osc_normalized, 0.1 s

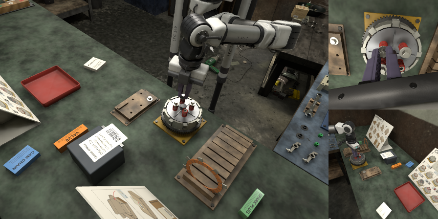R 674 56 118, 0 0 -100, 3 100 0, 11. Base. Camera 1192 152 610, -64 -20 -74, -36 93 7

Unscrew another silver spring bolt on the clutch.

[0.003, -0.001, 0.000, -0.001, 0.000, 0.166, 1.00, 0.000, 0.000, 0.000]
